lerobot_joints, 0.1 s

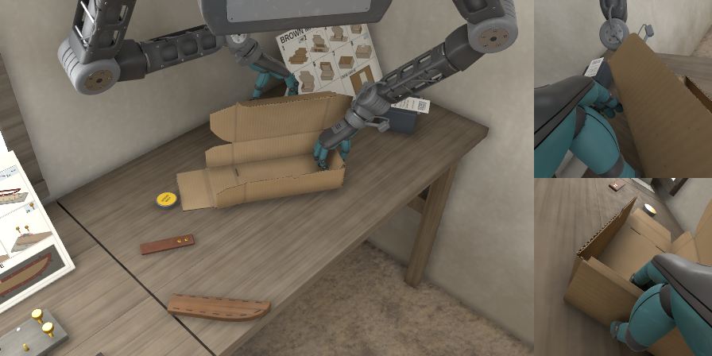R joints -1 48 -62 86 -93 29 89, 190 -197 26, -1 1 -100, -4 100 1, 16, tips 16 34 122, 21 65 125, 5 66 124, -12 65 121. L joints 13 29 -65 111 40 -56 -23, 258 -40 216, -4 0 -100, -7 100 0, 94, tips 15 7 124, 21 -101 125, 4 -101 126, -12 -101 122. Torso joints 651. Base. Camera -913 240 966, 74 -17 -65, -21 -98 1
{"right_j1.pos": -0.9, "right_j2.pos": 47.8, "right_j3.pos": -62.0, "right_j4.pos": 86.3, "right_j5.pos": -93.0, "right_j6.pos": 29.2, "right_j7.pos": 88.7, "right_grip.pos": 17, "right_thumb_x.pos": 15.9, "right_thumb_y.pos": 33.8, "right_thumb_z.pos": 122.2, "right_index_x.pos": 21.1, "right_index_y.pos": 65.1, "right_index_z.pos": 124.5, "right_middle_x.pos": 4.7, "right_middle_y.pos": 65.5, "right_middle_z.pos": 123.9, "right_ring_x.pos": -12.4, "right_ring_y.pos": 64.7, "right_ring_z.pos": 121.2, "left_j1.pos": 13.5, "left_j2.pos": 29.3, "left_j3.pos": -65.5, "left_j4.pos": 111.4, "left_j5.pos": 40.3, "left_j6.pos": -56.1, "left_j7.pos": -23.4, "left_grip.pos": 98, "left_thumb_x.pos": 15.0, "left_thumb_y.pos": 7.4, "left_thumb_z.pos": 124.2, "left_index_x.pos": 20.9, "left_index_y.pos": -101.3, "left_index_z.pos": 125.3, "left_middle_x.pos": 4.3, "left_middle_y.pos": -101.4, "left_middle_z.pos": 125.6, "left_ring_x.pos": -12.4, "left_ring_y.pos": -101.4, "left_ring_z.pos": 121.9, "t1.pos": 651.2, "forward.pos": 0.0, "left.pos": 0.0, "turn_left.pos": 0.0}

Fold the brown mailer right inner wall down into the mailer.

{"right_j1.pos": -2.4, "right_j2.pos": 47.7, "right_j3.pos": -59.5, "right_j4.pos": 85.3, "right_j5.pos": -85.3, "right_j6.pos": 30.6, "right_j7.pos": 80.2, "right_grip.pos": 1, "right_thumb_x.pos": 17.9, "right_thumb_y.pos": 64.8, "right_thumb_z.pos": 107.2, "right_index_x.pos": 20.0, "right_index_y.pos": 43.9, "right_index_z.pos": 116.3, "right_middle_x.pos": 4.9, "right_middle_y.pos": 55.6, "right_middle_z.pos": 119.9, "right_ring_x.pos": -12.2, "right_ring_y.pos": 56.9, "right_ring_z.pos": 118.2, "left_j1.pos": 13.5, "left_j2.pos": 29.3, "left_j3.pos": -65.5, "left_j4.pos": 111.4, "left_j5.pos": 40.3, "left_j6.pos": -56.1, "left_j7.pos": -23.5, "left_grip.pos": 97, "left_thumb_x.pos": 15.2, "left_thumb_y.pos": 7.4, "left_thumb_z.pos": 124.2, "left_index_x.pos": 21.2, "left_index_y.pos": -100.8, "left_index_z.pos": 125.5, "left_middle_x.pos": 4.3, "left_middle_y.pos": -101.3, "left_middle_z.pos": 125.7, "left_ring_x.pos": -12.3, "left_ring_y.pos": -101.5, "left_ring_z.pos": 121.8, "t1.pos": 651.2, "forward.pos": 0.0, "left.pos": 0.0, "turn_left.pos": 0.0}
